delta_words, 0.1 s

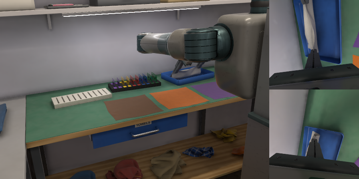R 429 463 1706, -27 82 50, 39 57 -72, 2. L 254 465 1611, -28 82 51, 38 58 -72, 2. Base. Camera 534, -1 34 94, 100 4 0

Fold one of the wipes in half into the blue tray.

R right 7 down 12 near 11 tipaway 0 close 1 L right 6 down 12 near 10 tipaway 0 close 1 B500500500
